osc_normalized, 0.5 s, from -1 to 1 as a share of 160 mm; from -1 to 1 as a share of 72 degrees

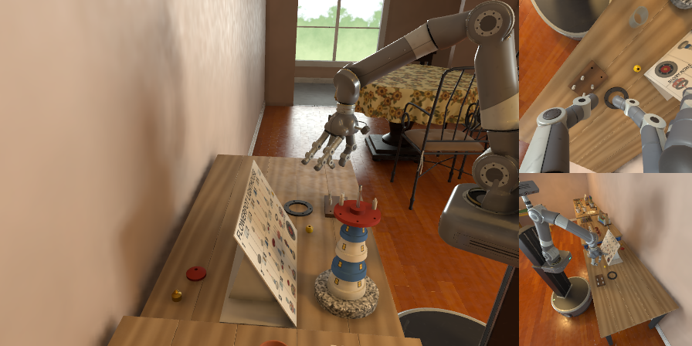R 529 23 219, 2 7 -100, 35 93 7, 24, tips 0 -24 176, 30 125 157, 0 23 178, -30 125 157. Base. Camera 72 1185 759, 50 -75 -43, -83 -56 1

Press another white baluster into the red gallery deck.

[0.149, -0.245, -0.612, 0.002, 0.001, -0.027, 0.69, 0.000, 0.000, 0.000, 0.000, 0.000, 0.000, 0.000, 0.000, 0.000, 0.000, 0.000, 0.000, 0.000, 0.000, 0.000]
